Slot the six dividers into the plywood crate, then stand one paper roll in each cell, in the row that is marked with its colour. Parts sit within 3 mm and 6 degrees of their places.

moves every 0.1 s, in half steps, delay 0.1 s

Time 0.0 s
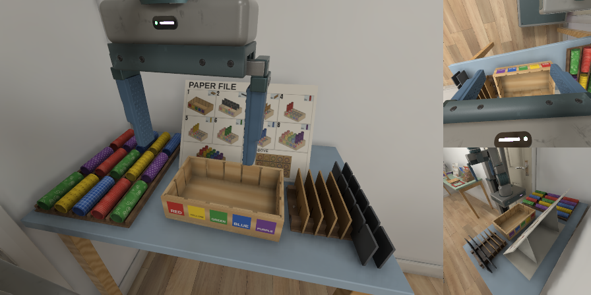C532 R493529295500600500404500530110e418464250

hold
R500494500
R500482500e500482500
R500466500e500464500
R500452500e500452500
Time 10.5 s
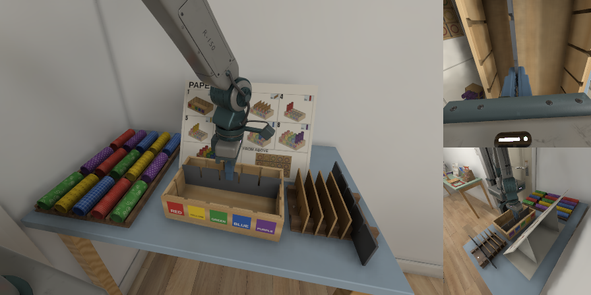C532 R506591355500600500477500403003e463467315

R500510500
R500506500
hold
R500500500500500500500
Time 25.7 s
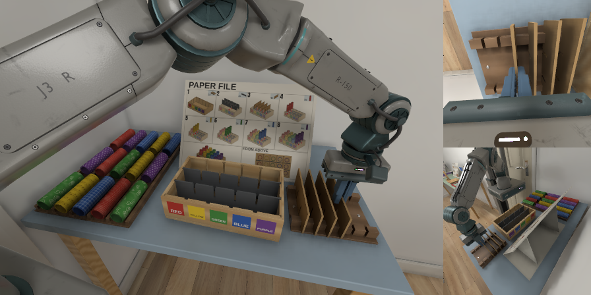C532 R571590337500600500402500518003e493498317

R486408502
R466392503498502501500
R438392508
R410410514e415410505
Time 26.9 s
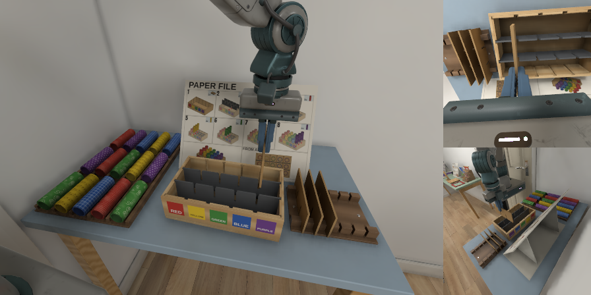C532 R517562345500600499402500521003e448457311

R368516521501502502500e429472479
R372522520
R395530516
R427536513500502500500
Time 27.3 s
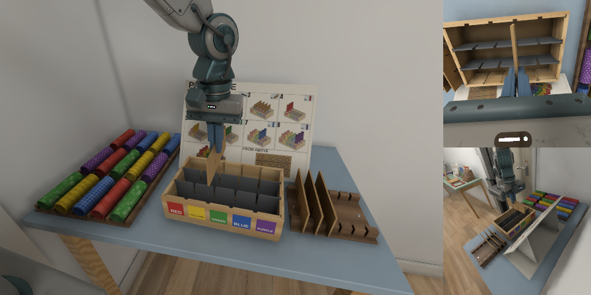C532 R491565350500600500403500523003e435453308

R458534507
R481526503
R494516500
hold
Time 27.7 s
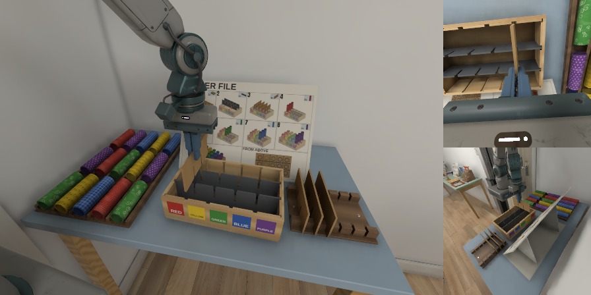C532 R483572351500600500403500523003e434454310

hold
hold
R502504499
R500510497
R499518496
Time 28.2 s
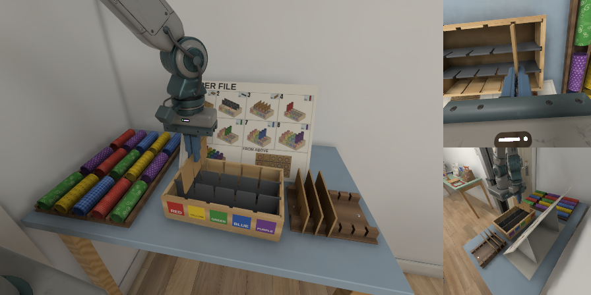C532 R483573351500600500403500523003e434454310

R500520497
R502522499
R500524500
R500530500
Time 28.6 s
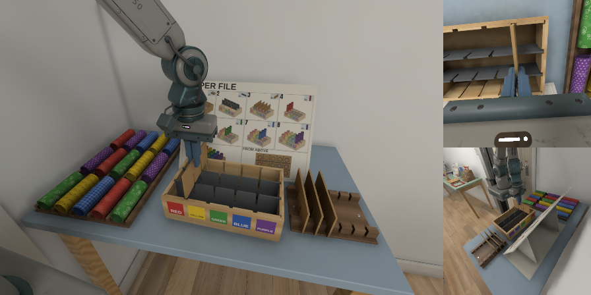C532 R483578351500600500403500523003e436456313

R500538500
R500546500
R500548500
R500544500
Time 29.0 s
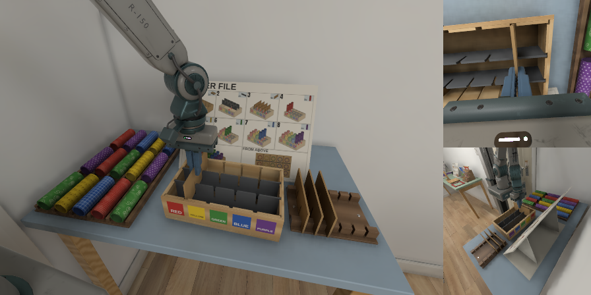C532 R483585351500600500403500523003e439459318

R500538500
R500528500
R500520500
R500510500
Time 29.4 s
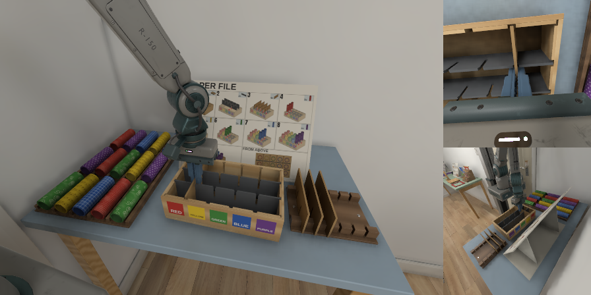C532 R483593351500600500403500523003e442462321

R500506500
hold
hold
R500502500500500500515
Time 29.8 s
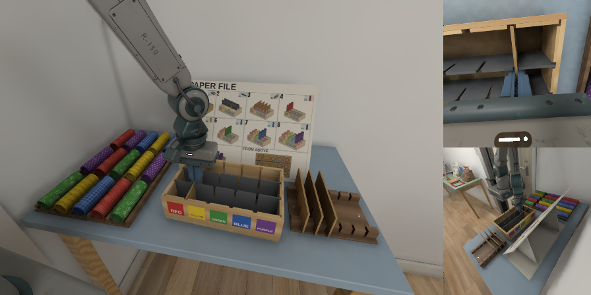C532 R483593351500600500403500523003e442463322

hold
hold
hold
R499492498
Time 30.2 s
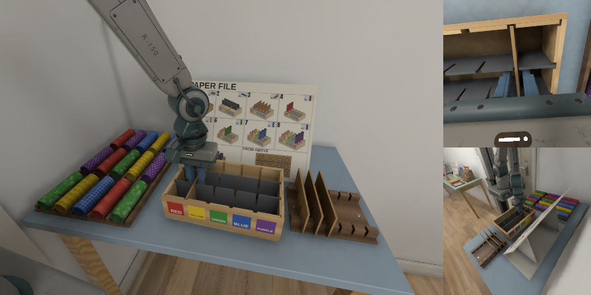C532 R483593351500600500403500523018e442463322

R499482498
R502462499
R504440499e472474471
R516428494
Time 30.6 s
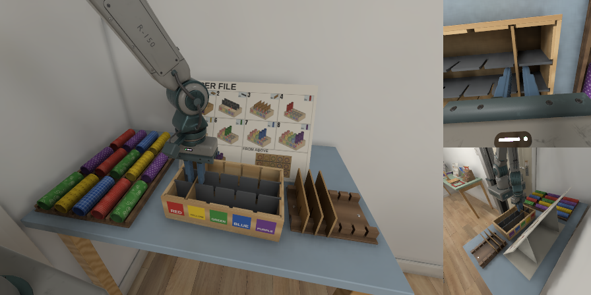C532 R484586351500600500403500523018e439459318

R535430486498498501500
R564448474
R594472462500498500500
R611494458500498500500
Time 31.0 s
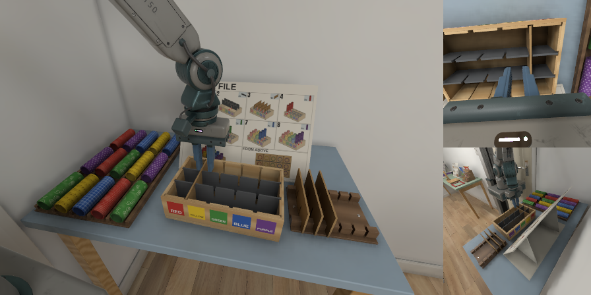C532 R498575344500600500402500522018e441456312

R621510457
R623518466500496500500
R628518474e579546522
R629516482
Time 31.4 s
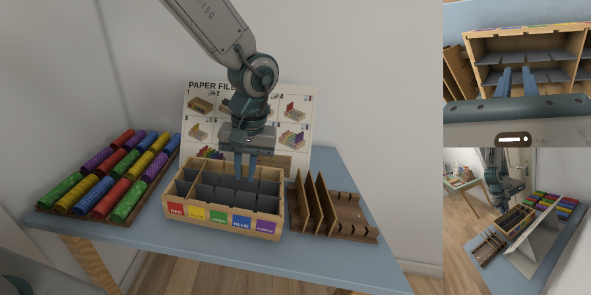C532 R523578338499600500402499520018e457463314

R630514489499498498500
R629512497
R629510500500496500500
R619510504
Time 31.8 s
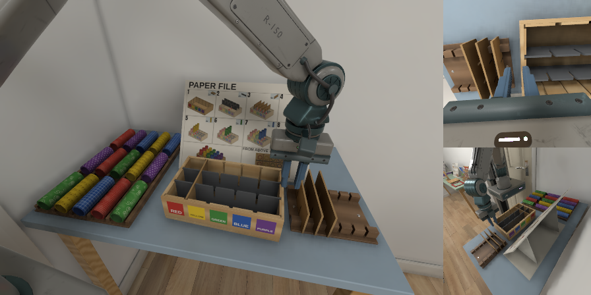C532 R549581337499600499402499518018e474476317

R605508502
R579504506
R552502505
R527502503
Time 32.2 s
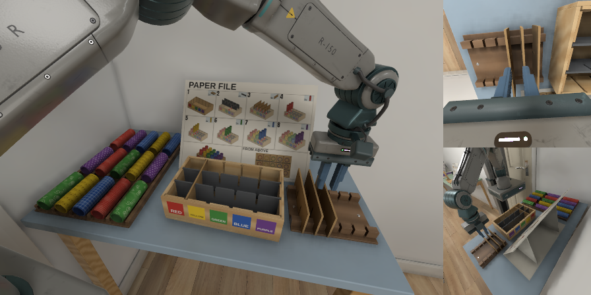C532 R563581337499600499402499518018e486488316

R511502501
R503500500
hold
hold
hold
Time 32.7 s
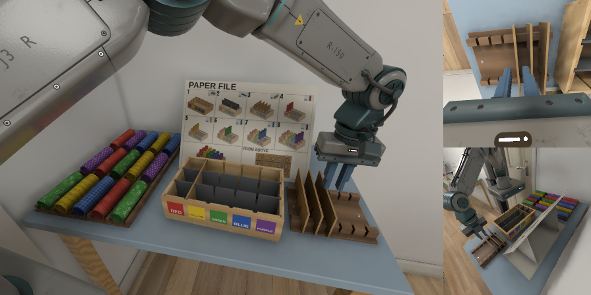C532 R564582337499600499402499518018e487489316

R500504500
R501512502
R500526503
R500538503
R498544501
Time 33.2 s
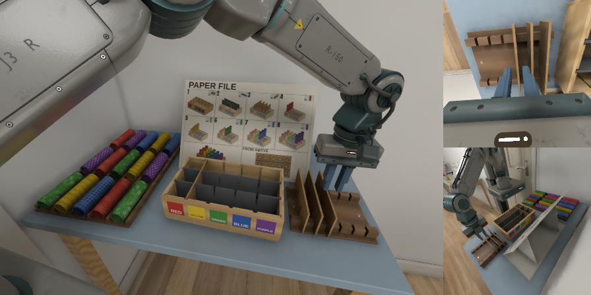C532 R564585338499600499402499518018e488491317

R500542500
R500530500e502518511
R500520500e499512508
hold
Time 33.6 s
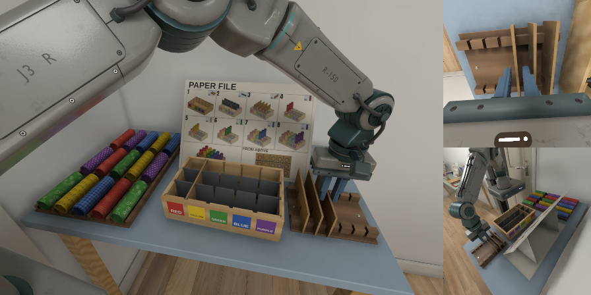C532 R565593338499600499402499518018e489495319

R500504500
hold
hold
hold
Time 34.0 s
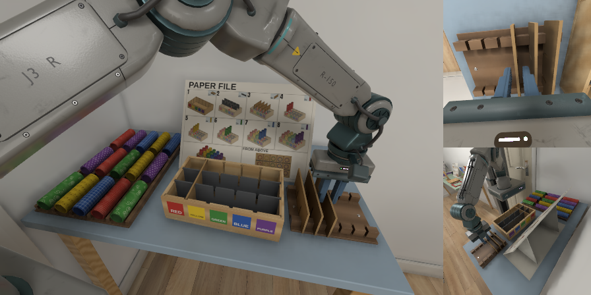C532 R565593338499600499402499518018e489495319

R499500498499500498482
hold
hold
hold
R501492502
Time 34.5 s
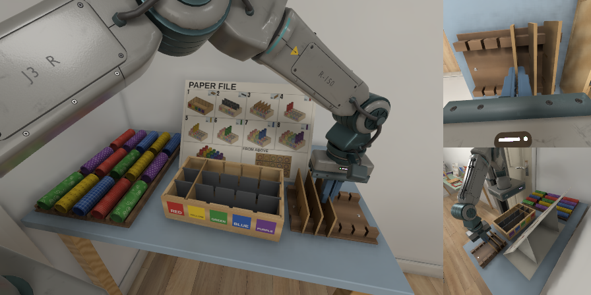C532 R564594338500600499402500518003e489495319

R501480502
R500456500
R497428500
R484400503
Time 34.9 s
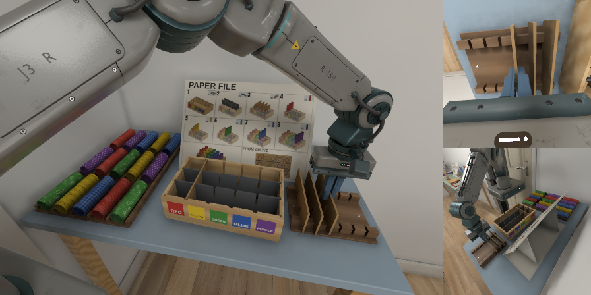C532 R565588338500600499402500518003e487491318

R463382506
R431390509500502500500
R401414514
R375450517500504503500e401420495
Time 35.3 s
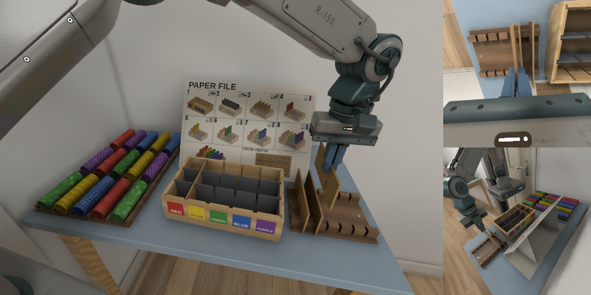C532 R552565340501600499402501519003e474474315

R361480519
R355504521498504501500
R355518521
R354524520500502500500
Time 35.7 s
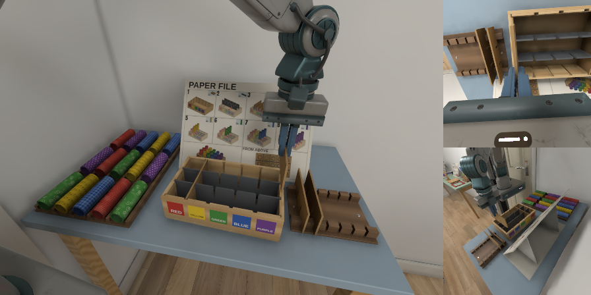C532 R524564344500600499402501521003e454461313

R357526520500502500500
R377526516
R413528512500502503500
R451526508500502503500
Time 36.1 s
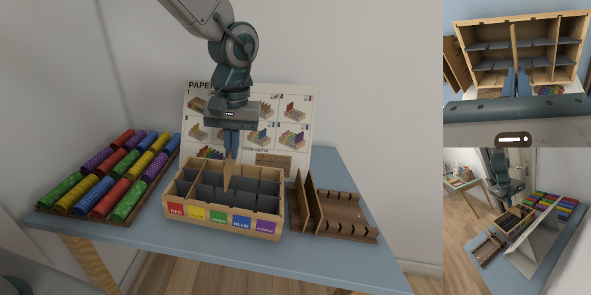C532 R499569348501600499403501523003e442456310

R479522503
R491514502
hold
hold
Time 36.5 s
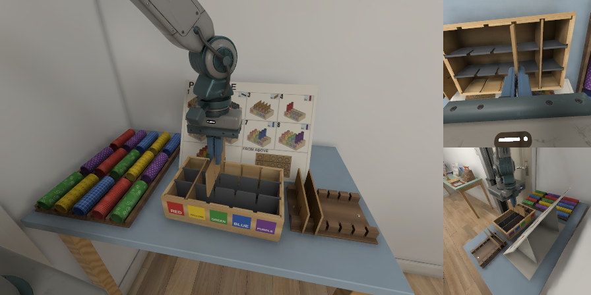C532 R497572348500600499403500523003e442456312

hold
hold
R499504496
R498510494
R499516496e499506511
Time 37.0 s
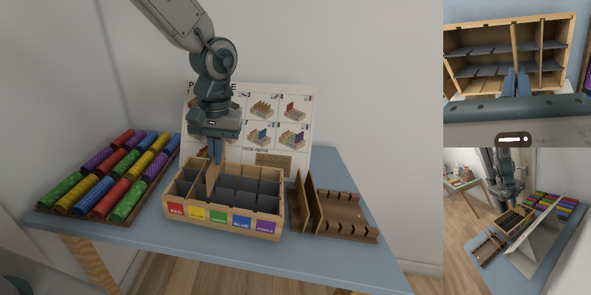C532 R496573348500600499403500523003e442456312

R500520497
R500522500
R502524499
R500530500
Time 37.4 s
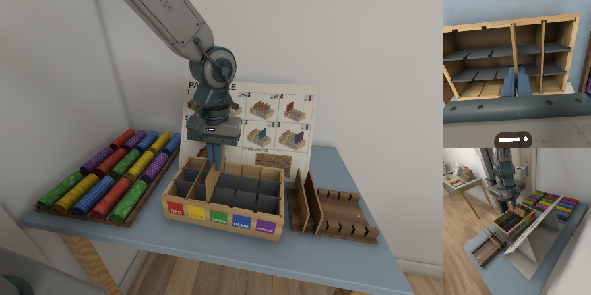C532 R496577347500600499403500523003e443458314

R500538500
R500544500
R500548500
R500546500
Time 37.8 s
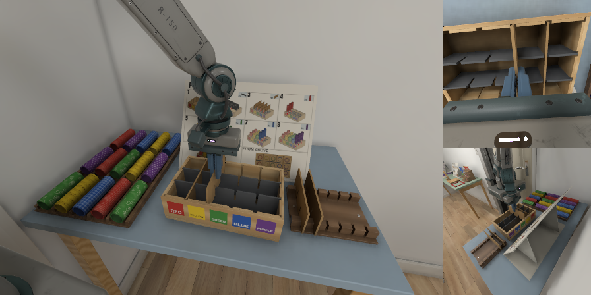C532 R496585347500600499403500523003e446462319

R500540500
R500528500
R500518500
R500510500
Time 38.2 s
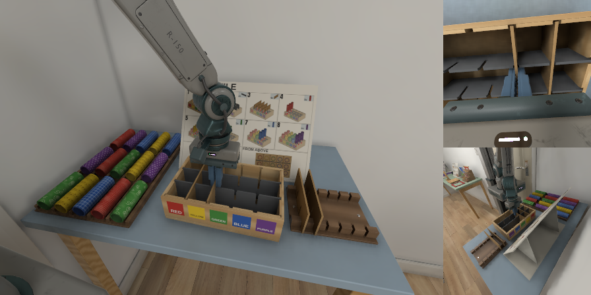C532 R496592348500600499403500523003e449465322

R500506500
hold
hold
R500500500500500500515
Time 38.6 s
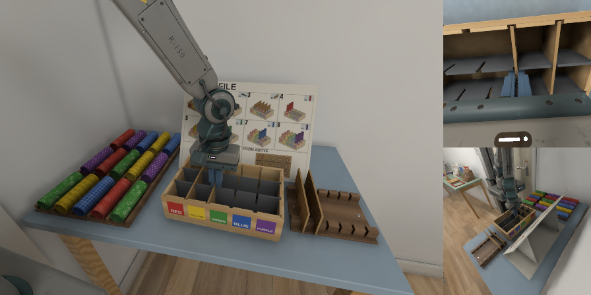C532 R496593348500600499403500523003e449465322

hold
hold
hold
R500498500
R500488500
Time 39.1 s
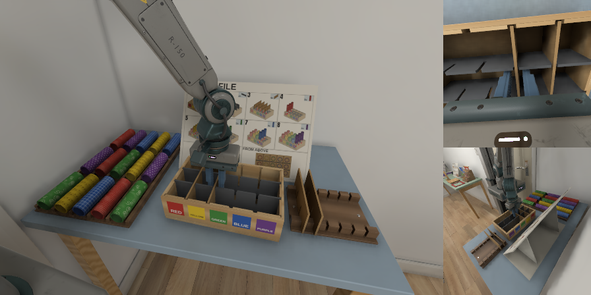C532 R496593348500600499403500523018e449465322

R500474500
R503454497
R511438498
R537434494500498500500
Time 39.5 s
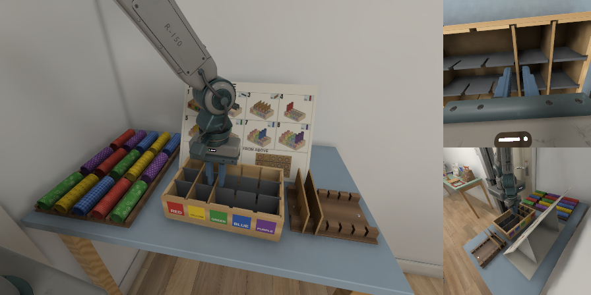C532 R497585347500600499403500523018e446461318

R566442491
R602462487500498500500e538512499
R622482485500496500500
R633500483500496500500
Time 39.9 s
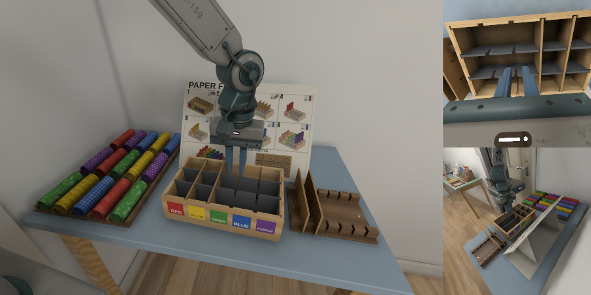C532 R515576345500600499402500521018e453463316

R635512482500496500500
R635518482
R629520484502496499500
R615518486
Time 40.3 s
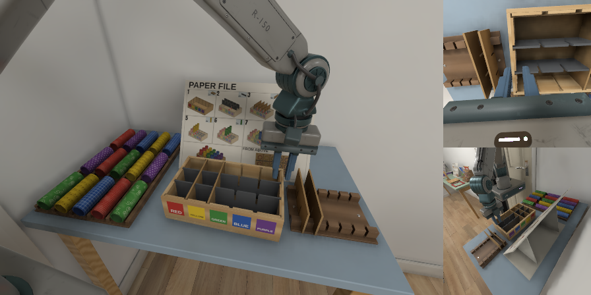C532 R542579341499600499402500519018e471474318

R593516486502498499500
R566512491
R542508493
R520502499
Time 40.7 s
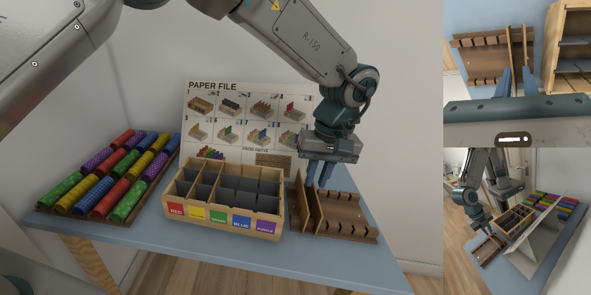C532 R557582339500600499402500518018e482483317

hold
hold
hold
hold
R500506500
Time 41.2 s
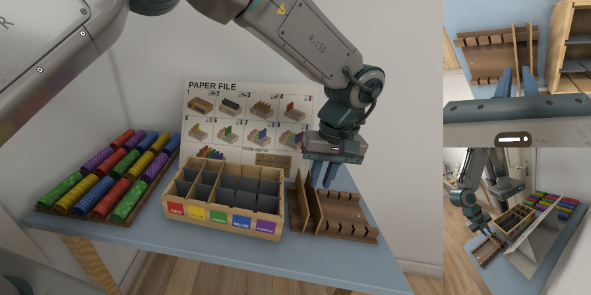C532 R558582339500600500402500518018e482484317

R500514500e501510510
R500526500
R500536503
R498542501
